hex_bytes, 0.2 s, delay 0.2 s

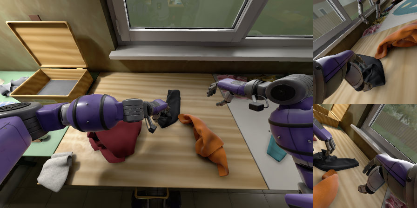R 263 362 306, -8 98 16, -46 -18 87, 40, tips 15 19 124, 21 74 126, 4 74 125, -12 75 122. L 24 460 275, 10 99 10, -67 14 -73, 50, tips 15 -15 124, 21 -79 125, 4 -79 126, -12 -80 121. Base. Head 0 53. Camera 1294, 0 79 61, 100 0 0

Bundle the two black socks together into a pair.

8008008008008008009438008008008008008008008008008008008008008008008008008007AD800800800800800800800800800800800800800800800800800
